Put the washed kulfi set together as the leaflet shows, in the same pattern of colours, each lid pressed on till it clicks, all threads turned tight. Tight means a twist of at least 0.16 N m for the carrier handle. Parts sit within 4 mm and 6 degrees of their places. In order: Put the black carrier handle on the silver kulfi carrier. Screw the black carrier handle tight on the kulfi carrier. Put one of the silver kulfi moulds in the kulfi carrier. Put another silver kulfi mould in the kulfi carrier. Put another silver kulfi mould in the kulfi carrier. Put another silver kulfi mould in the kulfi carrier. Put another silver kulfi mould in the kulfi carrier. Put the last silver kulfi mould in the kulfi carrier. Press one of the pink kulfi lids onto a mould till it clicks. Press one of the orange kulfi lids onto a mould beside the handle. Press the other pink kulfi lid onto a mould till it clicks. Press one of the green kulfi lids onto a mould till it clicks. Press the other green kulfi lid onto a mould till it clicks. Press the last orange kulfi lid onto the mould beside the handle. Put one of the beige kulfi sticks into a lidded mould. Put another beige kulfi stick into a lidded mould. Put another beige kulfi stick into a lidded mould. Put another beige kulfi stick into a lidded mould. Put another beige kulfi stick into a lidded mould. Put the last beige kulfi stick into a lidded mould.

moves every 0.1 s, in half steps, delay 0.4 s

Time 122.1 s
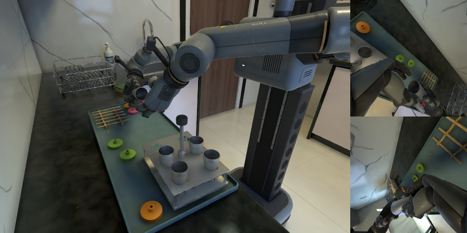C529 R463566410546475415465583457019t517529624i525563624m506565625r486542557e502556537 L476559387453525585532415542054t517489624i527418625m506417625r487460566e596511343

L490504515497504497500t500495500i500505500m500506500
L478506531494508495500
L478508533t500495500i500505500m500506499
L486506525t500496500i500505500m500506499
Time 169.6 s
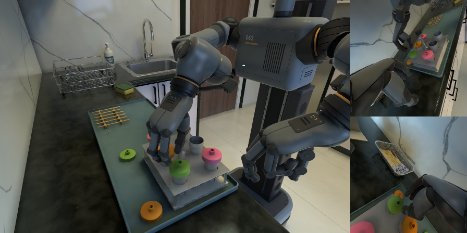C529 R493575340497600503435500424028t516524623i525569624m506569624r487542561e507537448 L546571319500600501600501490054t517489624i527418625m506418624r487460567e650503347

R440542601
R455546598e468524599
R470548577
R484544546499500498500
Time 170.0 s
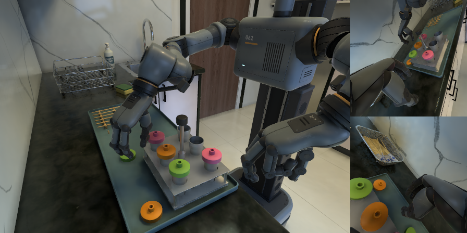C529 R472580351498600502435500424031t517523623i526570624m506570624r487541565e497540462 L545571319500600501600500490054t517489624i527418625m506418624r487460567e650502347

R495528520
hold
hold
hold
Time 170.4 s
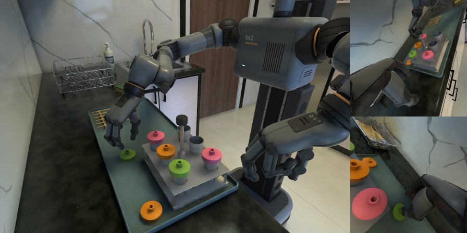C529 R460590374498600501435499424031t517523623i526570625m506570624r487540566e490546482 L545571320500600501600500490054t517489624i527418625m506418624r487460567e650503347

R498518499t500502501i500496500m500497500
R496534495501500502500t500504501i499494500m500495500
R498536494i499494499
R499524498t500505500i499494500m500495500
